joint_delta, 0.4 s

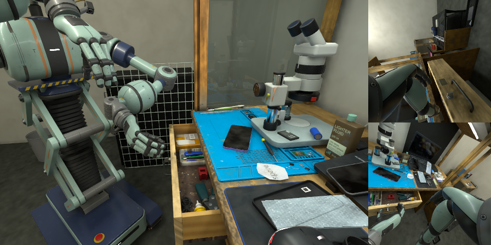R joints 106 30 -84 111 -110 92 -101, 531 -57 346, 0 0 -100, 100 0 0, 96, tips 15 -12 123, 21 106 124, 4 106 125, -13 107 122. L joints 63 25 -93 110 -9 -86 23, 583 66 113, 68 57 -46, -66 75 -4, 58, tips 15 -10 124, 21 -83 126, 4 -84 125, -12 -83 122. Torso joints 258. Camera 973 -270 428, -59 69 -41, 77 64 -3

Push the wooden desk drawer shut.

L475423396416353402488501t500500500i500499500r500500500
